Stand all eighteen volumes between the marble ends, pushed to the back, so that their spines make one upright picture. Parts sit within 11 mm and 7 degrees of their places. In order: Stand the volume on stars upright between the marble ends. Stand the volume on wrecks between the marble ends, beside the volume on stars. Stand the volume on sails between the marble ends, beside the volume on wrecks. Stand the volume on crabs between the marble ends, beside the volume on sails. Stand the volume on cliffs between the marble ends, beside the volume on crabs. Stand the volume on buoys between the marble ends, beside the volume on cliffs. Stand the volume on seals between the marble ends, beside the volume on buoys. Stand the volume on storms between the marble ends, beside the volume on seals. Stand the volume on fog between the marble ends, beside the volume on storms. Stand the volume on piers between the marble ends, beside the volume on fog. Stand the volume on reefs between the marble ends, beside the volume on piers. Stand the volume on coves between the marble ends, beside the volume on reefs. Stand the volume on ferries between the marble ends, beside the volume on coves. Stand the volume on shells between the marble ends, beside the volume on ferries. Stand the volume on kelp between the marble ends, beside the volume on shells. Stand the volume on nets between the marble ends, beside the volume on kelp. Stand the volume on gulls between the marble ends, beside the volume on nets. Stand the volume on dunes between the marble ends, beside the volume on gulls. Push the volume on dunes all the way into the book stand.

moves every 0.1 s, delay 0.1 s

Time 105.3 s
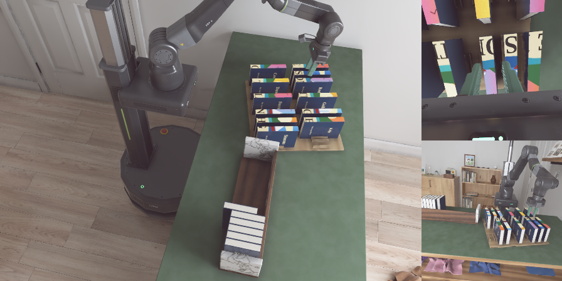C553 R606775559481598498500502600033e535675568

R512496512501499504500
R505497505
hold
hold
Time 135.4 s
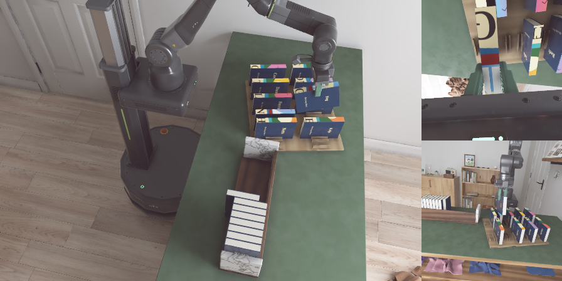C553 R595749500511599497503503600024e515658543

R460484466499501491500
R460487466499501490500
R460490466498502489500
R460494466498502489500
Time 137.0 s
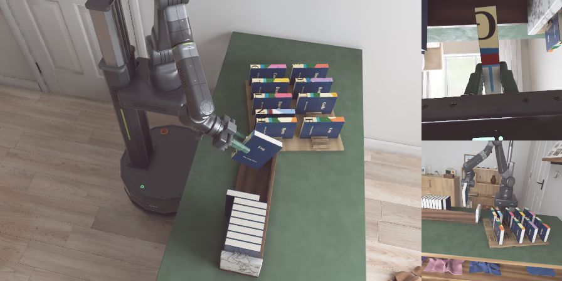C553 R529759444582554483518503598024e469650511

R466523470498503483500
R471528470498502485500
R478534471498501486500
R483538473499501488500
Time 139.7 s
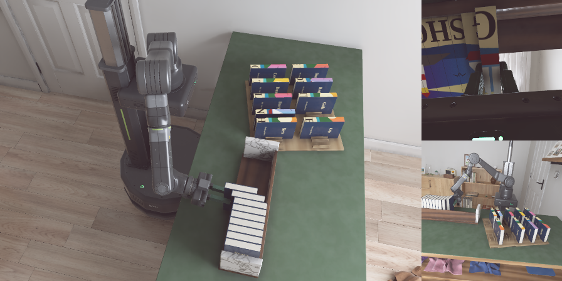C553 R517791414596517477523500597024e456693465

R507501498
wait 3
R501500499500501500510
R501500499500501500509
hold
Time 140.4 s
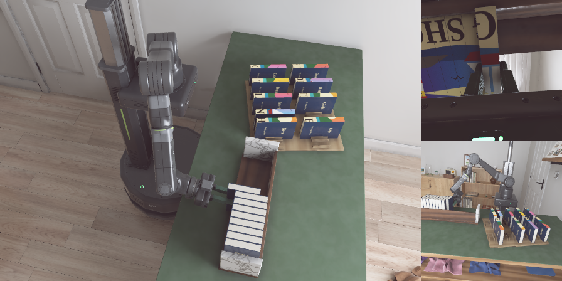C553 R519791414596517477523500597024e458694465

hold
hold
hold
R496498502500500501500
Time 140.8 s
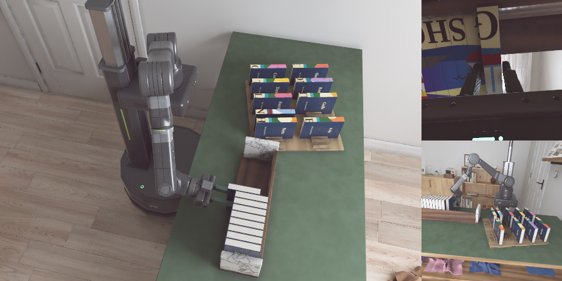C553 R519791413596517477524500597033e458694465

R487494504500500502500
R475486507500500504500
R466479509500499507500
R468474512501499511500
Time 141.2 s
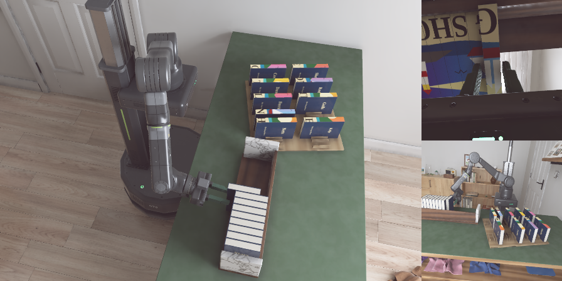C553 R514788415595520477524501597033e455690467

R478472517502498515500
R491473524502498518500
R503478530502498519500
R513484536502497519500
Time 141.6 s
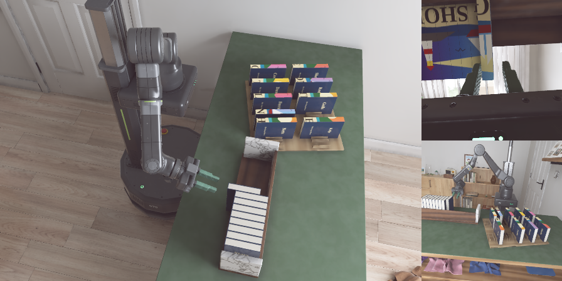C553 R504777422590539479521503598033e453672480

R519489540502497519500
R522492543502498518500
R523493544502498518500
R524494543503498519500
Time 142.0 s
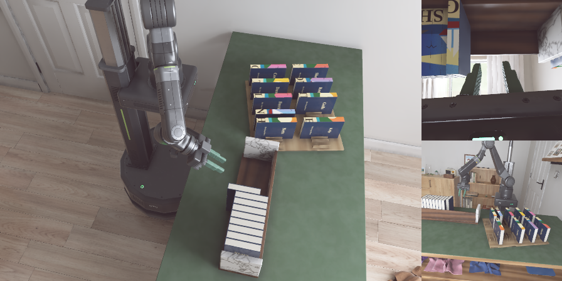C553 R511772438576562483517505598033e463656499

R526496543503498519500
R527498542502498519500
R527499542502497519500
R528500541502498518500
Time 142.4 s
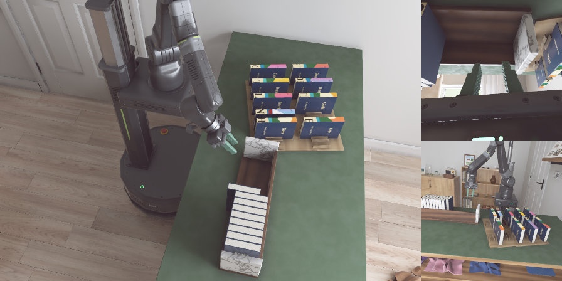C553 R522771456557582488513505599033e473647517

R528501541502498518500
R529503541502498518500
R530504541502498519500
R531505540502498519500
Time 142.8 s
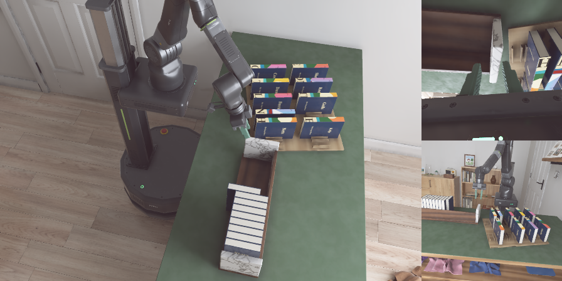C553 R534771473533594493507505600033e483645529

R531505540502499518500
R530504540502499518500
R530503540502498518500
R530503540502498518500
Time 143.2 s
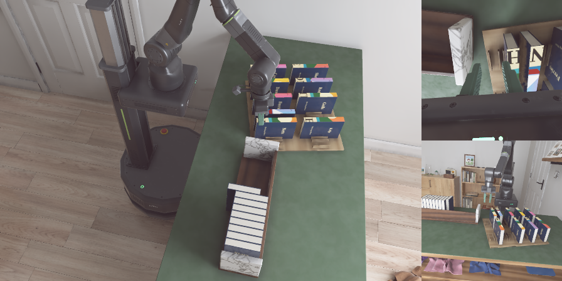C553 R548773490506600496504503600033e497649536

R530503540503498518500
R527502534502498516500
R521499524502499512500
R512498513502499507500
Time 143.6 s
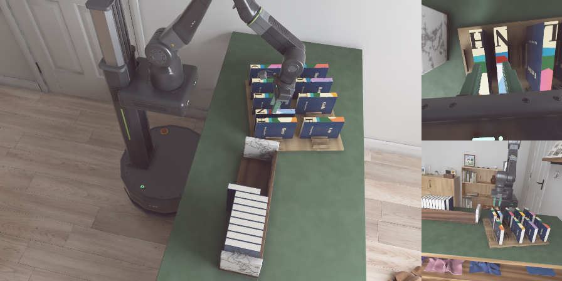C553 R562774506480598499500501600033e513657542

R504498505501500503500
hold
hold
R499500500
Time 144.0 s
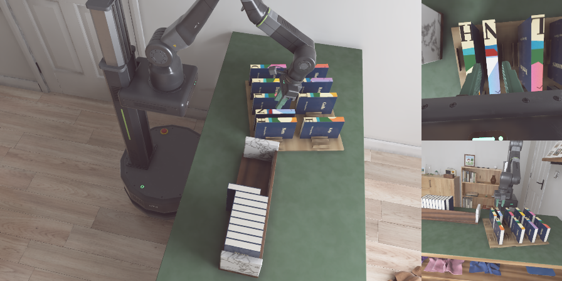C553 R565774509473596500500500600033e517660543

hold
hold
R498500499
hold
hold
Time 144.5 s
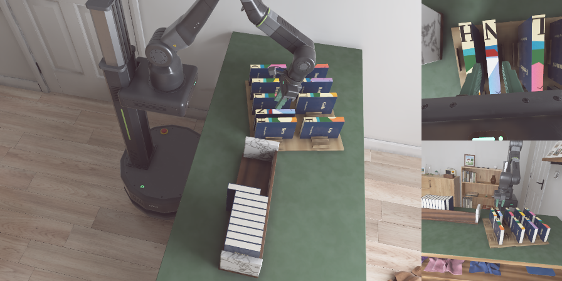C553 R565774509473596500500500600033e517660543

hold
R499513501500499500500
R499527501
R499532501
R499529501
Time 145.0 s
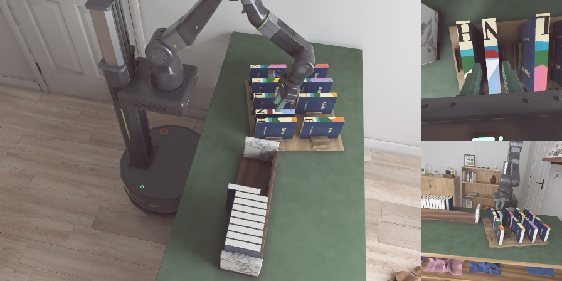C553 R565780509473596500499500600033e520662542

R499524501499500500500
R499518500
R499509500500500500500
hold
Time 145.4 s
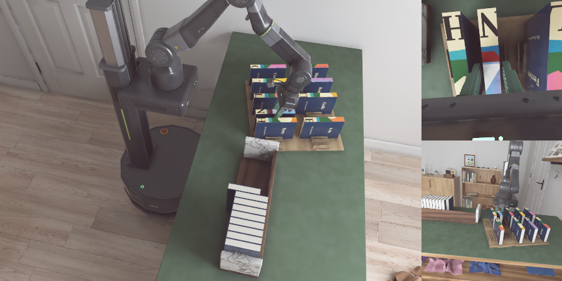C553 R565791509472596499499500600033e525667541

hold
hold
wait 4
R500499500500500500467
hold
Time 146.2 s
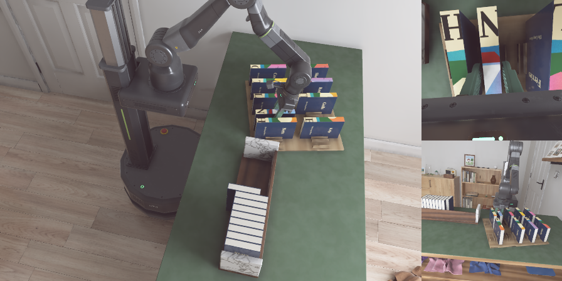C553 R565791509472596500499500600033e526668541

R499499501
hold
hold
hold
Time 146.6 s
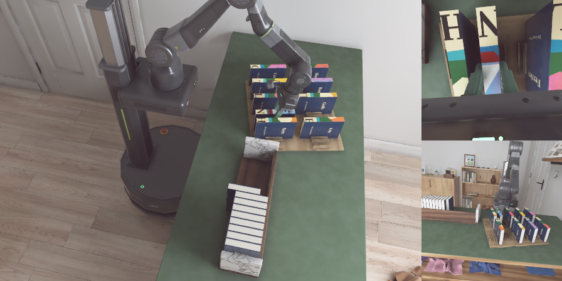C553 R565791509472596500499500600024e526668541

R499493500
R499482500
R498468502500500498500
R496456507499500496500
R494449510499501493500
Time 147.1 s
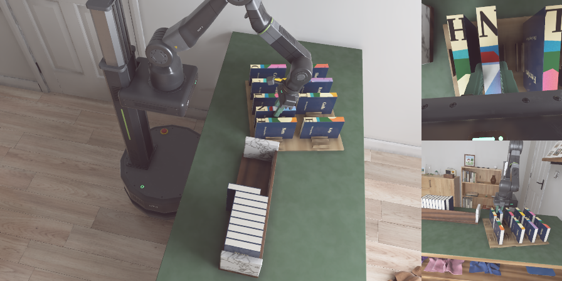C553 R565785510473596500499500600024e522664542

R490447511499502490500
R486449505499502487500
R482452493499502484500
R479458479499502483500
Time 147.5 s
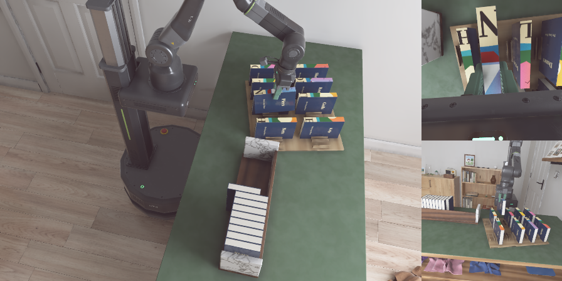C553 R561763513488599498501502600024e502649548

R477466467498502483500
R477474459498502484500
R476479456498502484500
R475484455498502483500
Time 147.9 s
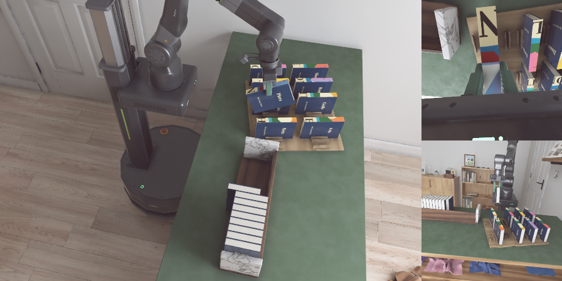C553 R553750503510599496504503600024e480641548

R474489455497503482500
R474495454497503482500
R474501455498502482500
R474508455498502482500
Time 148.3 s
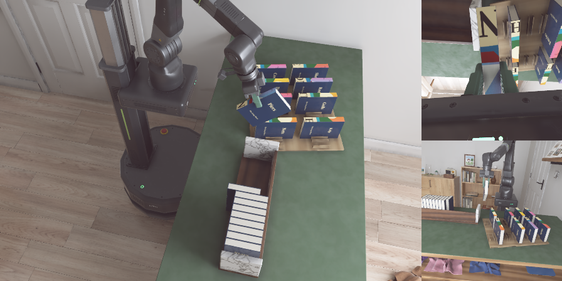C553 R541744481539592492509505599024e469638546

R475514456498503482500
R475519459498503483500
R476523461498502484500
R478527462497502484500
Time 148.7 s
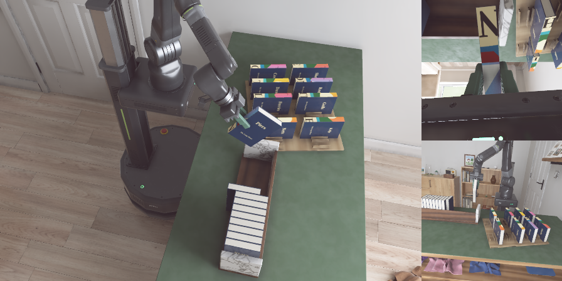C553 R530750462561578488514504599024e468641533

R479529463498502484500
R480530465498502484500
R482532466498502483500
R484535467498502483500
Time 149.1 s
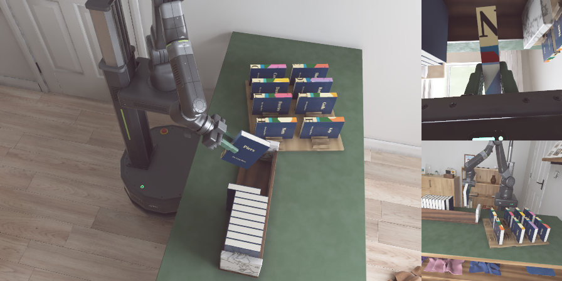C553 R520763446577561484518503598024e466650509

R486537468498502483500
R489536471498502483500
R490535474498502484500
R492527480498501488500
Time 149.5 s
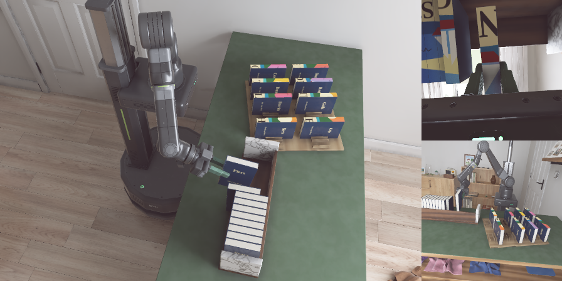C553 R514779431589540479522501598024e459669483

R496516489499501493500
R499506496500500496500
R500501500500500498500
hold
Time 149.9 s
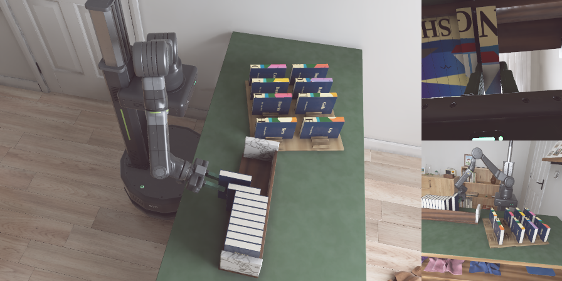C553 R512787425593528478523500597024e455682472

hold
hold
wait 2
R501498502
hold
